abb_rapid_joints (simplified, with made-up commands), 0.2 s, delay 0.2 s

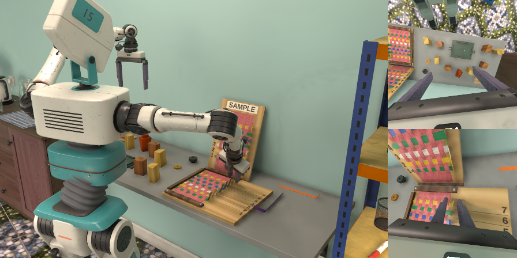R joints 50 101 -84 110 -90 21 28, 410 -483 58, 55 15 -82, -26 -90 -34, 30. L joints 132 8 -115 60 -46 98 -134, 504 65 407, 0 0 -100, 0 100 0, 128. Torso joints 388. Base. Camera -1012 -879 816, 87 36 -34, 38 -92 -1
T_ROB_R: MoveAbsJ [49.6,101.0,-84.0,110.3,-89.5,21.1,28.2], v10, fine, tool0;
T_ROB_R: g_MoveTo 30.3;
T_ROB_L: MoveAbsJ [131.7,8.1,-114.9,60.0,-46.2,97.5,-134.4], v10, fine, tool0;
T_ROB_L: g_MoveTo 128.0;
Set_torso [388.5];
Set_base [0.0,0.0,0.0];

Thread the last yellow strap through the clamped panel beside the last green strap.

T_ROB_R: MoveAbsJ [51.2,105.5,-83.0,111.9,-82.1,23.5,21.3], v150, fine, tool0;
T_ROB_L: MoveAbsJ [131.8,8.1,-114.9,60.1,-46.2,97.5,-134.3], v10, fine, tool0;
Set_base [0.1,-0.2,0.0];
